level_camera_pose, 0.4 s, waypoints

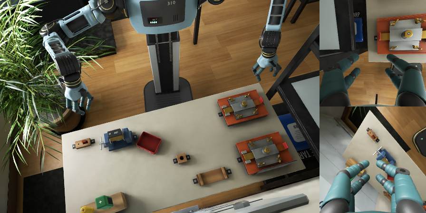R -385 808 395, -9 94 -32, 49 32 81, 14, tips 19 -15 131, 19 15 131, -19 15 131, -19 -15 131. L 467 960 628, 19 96 -18, -97 16 -21, 60, tips 19 38 131, 19 -38 131, -19 -38 131, -19 38 131. Base. Camera 1138, -6 90 44, 100 7 0
R404702349491594468549532581014t500500500i500500500m500500500r500500500 L617740407519596482403516479060t500500500i500500500m500500500r500500500 B500500500

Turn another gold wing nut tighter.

Ri500501500m500501500 L617739408520596481404516479060
